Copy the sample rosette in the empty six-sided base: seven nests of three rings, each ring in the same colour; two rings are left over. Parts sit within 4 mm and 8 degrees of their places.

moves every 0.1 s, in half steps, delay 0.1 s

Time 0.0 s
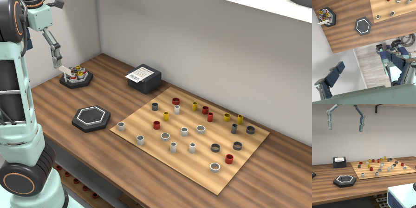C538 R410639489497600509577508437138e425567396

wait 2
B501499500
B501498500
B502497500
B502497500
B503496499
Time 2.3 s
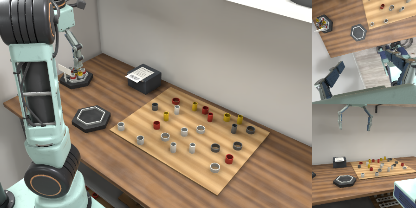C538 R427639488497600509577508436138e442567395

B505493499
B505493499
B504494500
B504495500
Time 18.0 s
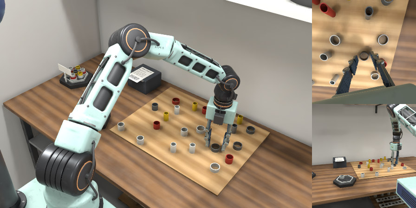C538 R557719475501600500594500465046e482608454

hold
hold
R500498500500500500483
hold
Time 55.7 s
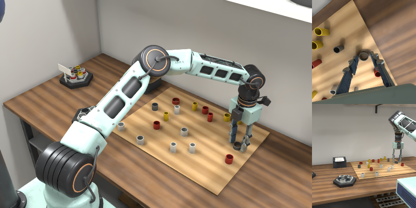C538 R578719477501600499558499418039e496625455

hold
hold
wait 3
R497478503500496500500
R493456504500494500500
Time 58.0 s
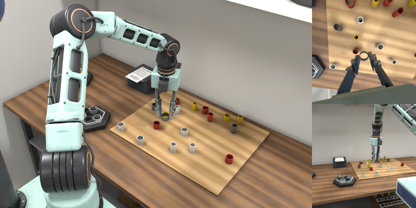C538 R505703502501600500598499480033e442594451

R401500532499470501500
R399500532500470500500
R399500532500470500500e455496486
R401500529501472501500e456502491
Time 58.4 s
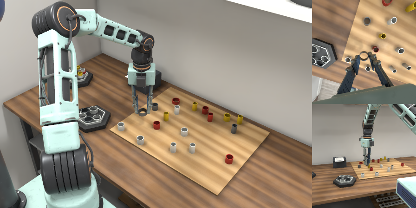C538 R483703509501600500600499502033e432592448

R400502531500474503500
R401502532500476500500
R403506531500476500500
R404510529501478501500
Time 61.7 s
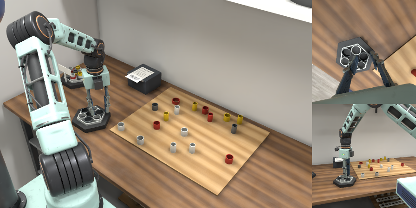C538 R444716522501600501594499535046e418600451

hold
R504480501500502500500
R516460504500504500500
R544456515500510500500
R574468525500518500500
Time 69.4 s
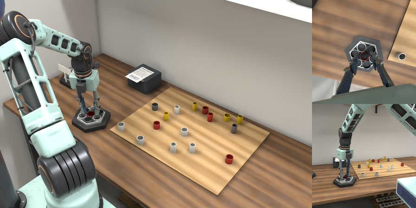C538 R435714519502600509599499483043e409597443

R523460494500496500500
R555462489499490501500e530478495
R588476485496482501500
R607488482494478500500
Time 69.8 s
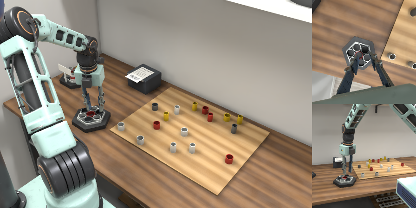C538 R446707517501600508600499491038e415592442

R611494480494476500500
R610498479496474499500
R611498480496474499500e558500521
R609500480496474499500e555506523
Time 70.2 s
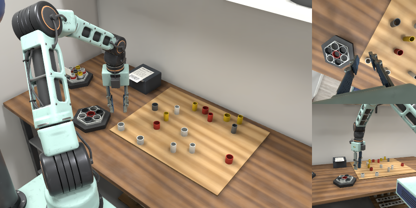C538 R470706512500600505599499510038e429591446

R611504480496472499500e560510525
R611510480496474499500e561514523
R606516480496478499500e560518525
R582530485499482499500
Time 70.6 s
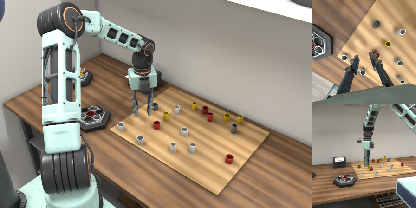C538 R494708507500600501596500529038e442594451

R562540488499486499500
R531542494
R511534500
R499518501
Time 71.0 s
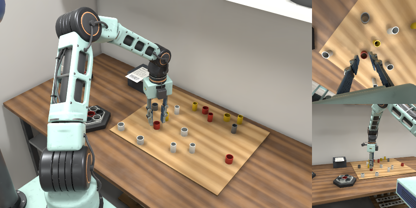C538 R502716506500600500594500535038e449598455

hold
hold
hold
R501500499500500500483
hold
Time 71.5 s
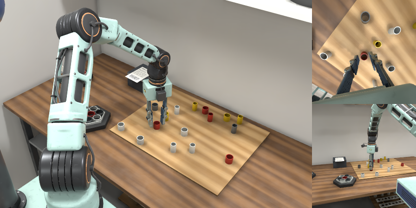C538 R502717506501600500594499535038e449598455

R500500500
hold
hold
hold
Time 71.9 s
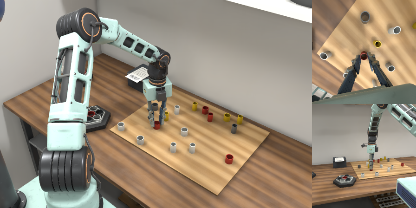C538 R502717506501600500594499535026e449598455

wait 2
R499478501500496500500
R493456504500490500500
R472440509500482500500
R451438516499474499500e469472472
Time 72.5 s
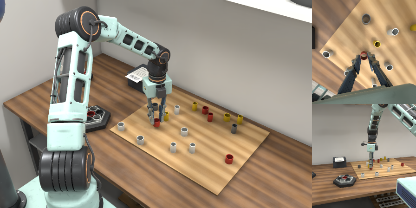C538 R501711506501600500592499540026e447594451

R434450522499468499500e462478476
R423468525500464500500e466484481
R421482526500464500500
R423490525500464500500
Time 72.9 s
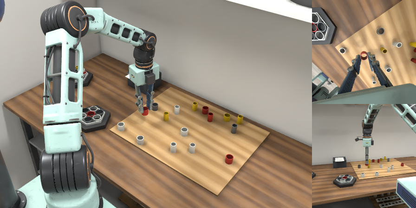C538 R486701511501600500579499561026e440590447

R427496523499466501500
R425500522500464503500
R427502523501464501500
R425500525501464501500e473504499
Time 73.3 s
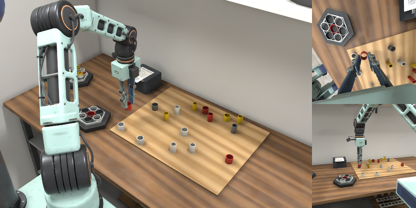C538 R470701516501600500560499580026e436590446

R425500525500466500500
R421502524500466500500
R420504525500466500500
R418508526500466500500
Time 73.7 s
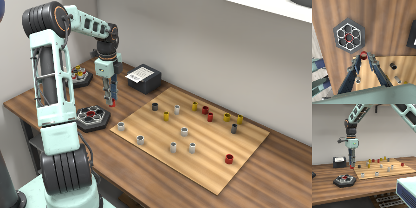C538 R453701522501600501537499593026e430592447

R423516525501472501500
R437520519501478501500
R461524512501486501500
R482522507501492501500
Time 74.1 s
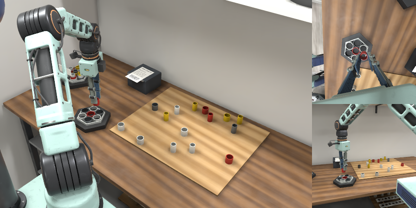C538 R438704527501600501518499598026e426595449

R496514501
hold
R499500499
hold
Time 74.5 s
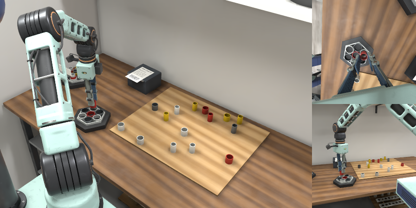C538 R437707527500600501516499599026e426596450

R500502500499500499500
R501506501
R500510500
R500510500
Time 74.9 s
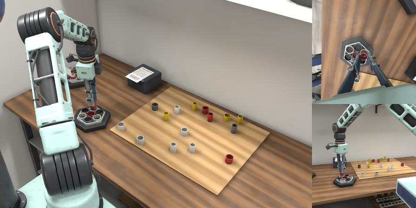C538 R437708528501600501516499599026e426596450

R500510500e493506504
R500510500
R501512499
R501514499
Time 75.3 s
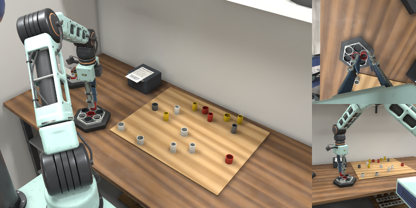C538 R437710528501600501516499599026e425597451

R501516499
R500514500
R501512501
hold
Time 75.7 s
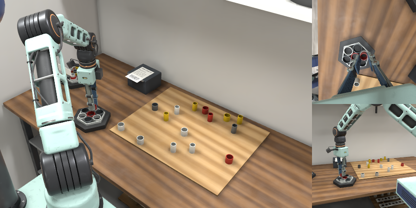C538 R437713527501600501516499599026e425599452

hold
hold
R499500499500500500513
hold
hold
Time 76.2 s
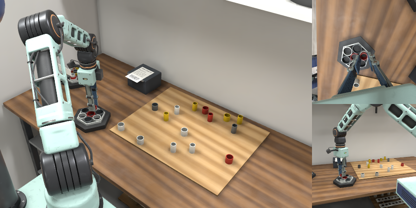C538 R437714527501600501516499599028e425599452

hold
hold
hold
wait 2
R504480496500504500500
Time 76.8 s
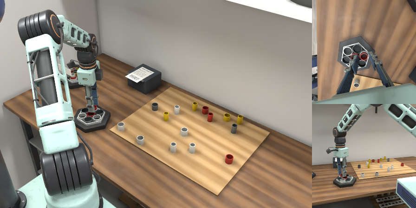C538 R437714527501600501516499599039e425599452

R515464487500508500500
R538464467500518500500
R559480451500530500500
R564490445500536500500e514470472
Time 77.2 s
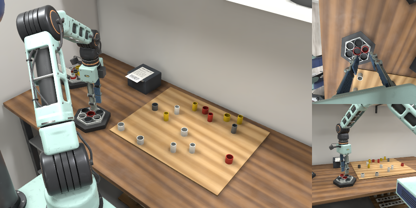C538 R444707521501600501529499596039e428592447

R563494447499538501500e510476476
R556498451497536500500
R555498453499536499500
R552500456499536499500
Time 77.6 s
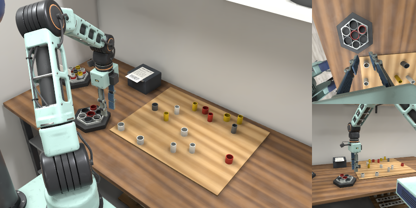C538 R457707510501600501555499584039e430587442

R552500456500536500500
R555500456500536500500
R552500456499536499500
R555502453499538499500e508492491
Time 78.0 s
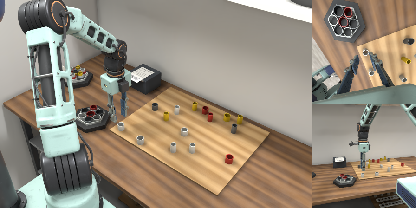C538 R468707500501600501575499566039e434584438

R555504453500536500500e510494493
R560510450500536500500
R562516448499536499500
R552528456499530499500
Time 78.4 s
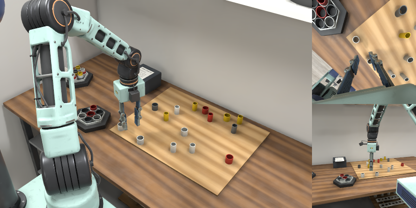C538 R481709489501600501591499543039e437582437

R541540464499524501500
R524540481500514500500
R510532493
R499516499
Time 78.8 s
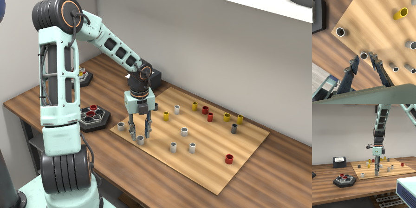C538 R487717484500600501595499532039e441585441

hold
R500502500
hold
hold
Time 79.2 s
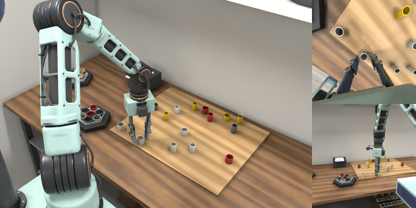C538 R487717484501600501595499532039e441585441

hold
R500498500500500500482
hold
hold
hold
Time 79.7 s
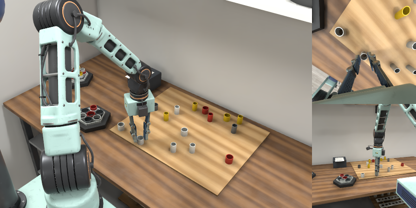C538 R487717484501600501595499532026e441585441

hold
hold
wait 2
R499480501500504500500
R494458506500508500500e481486479
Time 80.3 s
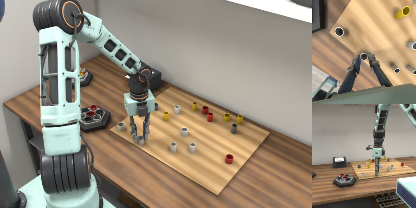C538 R487716484501600501595499530026e441584440

R476440516500516500500
R457438530499524501500
R441450540497530500500
R431468547499534499500
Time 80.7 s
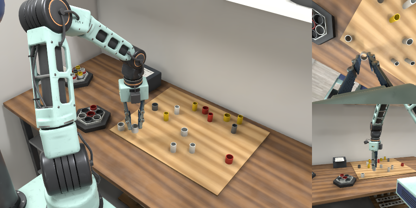C538 R478703490501600500599499514026e433581434

R427482549500534500500e449514506
R428492548500534500500e451520510
R431498547501536501500e456522513
R434500545501534501500e459524513
